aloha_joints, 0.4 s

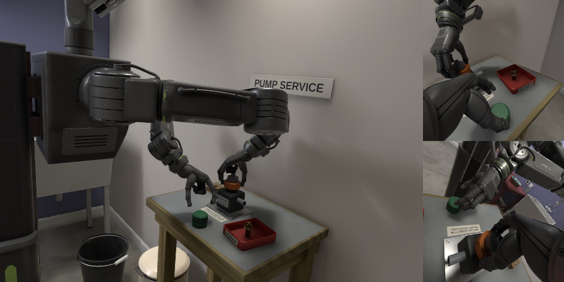R joints 90 31 -109 76 133 -75 -101, 496 -116 100, 0 0 -100, -69 73 0, 52, tips 12 7 104, 20 71 105, 5 71 106, -8 33 56, -18 33 50. L joints 79 9 -113 120 19 -65 131, 348 -149 74, -11 -49 -87, -98 22 0, 62, tips 13 -2 104, 19 -76 105, 5 -77 105, -8 -34 55, -18 -33 50. Torso joints 737. Camera -112 -748 421, 61 76 -21, 79 -61 9
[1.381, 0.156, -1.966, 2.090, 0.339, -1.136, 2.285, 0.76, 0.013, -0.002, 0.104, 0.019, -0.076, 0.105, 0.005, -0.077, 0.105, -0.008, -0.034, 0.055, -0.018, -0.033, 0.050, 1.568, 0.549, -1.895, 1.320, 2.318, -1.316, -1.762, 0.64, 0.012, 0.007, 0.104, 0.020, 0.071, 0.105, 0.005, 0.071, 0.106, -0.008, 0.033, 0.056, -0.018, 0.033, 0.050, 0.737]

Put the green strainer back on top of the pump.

[1.381, 0.155, -1.966, 2.090, 0.340, -1.138, 2.286, 0.76, 0.013, -0.002, 0.104, 0.019, -0.076, 0.105, 0.005, -0.077, 0.105, -0.008, -0.034, 0.054, -0.018, -0.033, 0.050, 1.635, 0.717, -1.979, 1.577, 2.273, -0.893, -1.262, 0.41, 0.014, 0.034, 0.099, 0.019, 0.058, 0.104, 0.005, 0.058, 0.103, -0.008, 0.033, 0.054, -0.017, 0.033, 0.048, 0.737]
